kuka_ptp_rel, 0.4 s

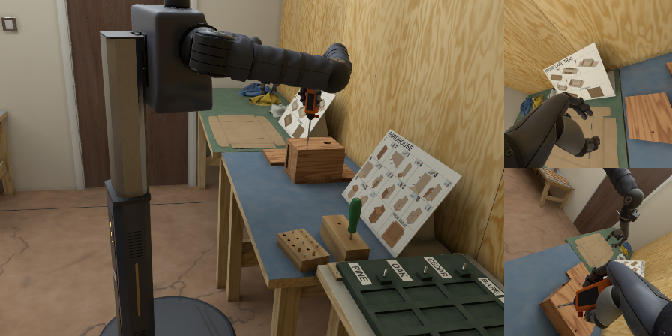R joints 80 15 -81 71 103 -64 -48, 568 60 329, 6 2 -100, -12 99 2, 33, tips -4 19 122, 22 63 124, 6 71 124, -12 78 122, -28 68 109. L joints 76 66 -84 89 60 -59 46, 601 434 286, -6 0 -100, -96 -27 6, 40, tips 15 -19 124, 24 -74 125, 7 -75 126, -10 -40 66, -22 -39 59. Torso joints 858. Base. Camera -340 -1243 723, 43 81 -39, 89 -44 6

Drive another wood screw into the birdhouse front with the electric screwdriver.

R: PTP_REL {A1 0.02, A2 0.20, A3 -0.01, A4 0.44, A5 -0.07, A6 0.04, A7 0.28}
R: GRIP(18.4)
